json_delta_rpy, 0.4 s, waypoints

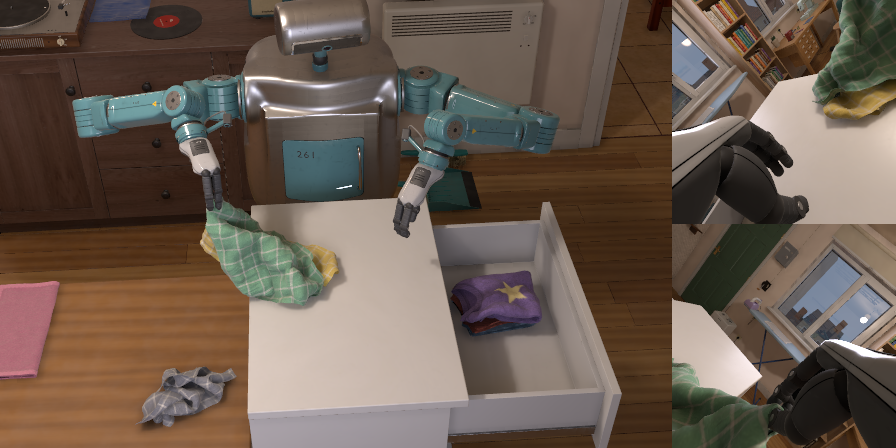R 507 -231 411, 36 10 -93, 90 24 37, 0, tips 15 33 123, 21 45 124, 4 44 124. L 478 170 313, 0 -8 -100, -86 50 -4, 36, tips 15 -22 124, 21 -72 125, 4 -72 125. Base. Camera 1986 -29 1600, -76 2 -65, 5 100 -2

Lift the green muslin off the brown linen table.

{"right": {"position": {"x": 0.1, "y": 0.2, "z": 0.1}, "rotation": {"roll": -0.2, "pitch": -0.1, "yaw": -0.2}, "thumb": {"thumb_x": 1.0, "thumb_y": 5.6, "thumb_z": -1.0}, "index": {"index_x": -1.1, "index_y": -4.0, "index_z": -1.5}, "middle": {"middle_x": 0.2, "middle_y": -0.5, "middle_z": -0.9}}, "left": {"position": {"x": -0.2, "y": 0.5, "z": 0.1}, "rotation": {"roll": 0.0, "pitch": 0.0, "yaw": 0.1}, "thumb": {"thumb_x": -0.1, "thumb_y": 0.3, "thumb_z": 0.0}, "index": {"index_x": 0.0, "index_y": -0.2, "index_z": 0.0}, "middle": {"middle_x": 0.0, "middle_y": -0.5, "middle_z": 0.0}}}
